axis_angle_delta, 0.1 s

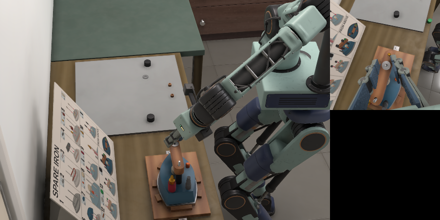R 376 359 939, 33 -42 -85, -79 -61 0, 30. Base. Camera 420 1418 1988, -1 -75 -66, -100 1 1

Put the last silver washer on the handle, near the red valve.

position: 0.2 -0.8 1.1; rotation: 0.05 0.44 0.89 1.1
base: 0.0 0.0 0.0
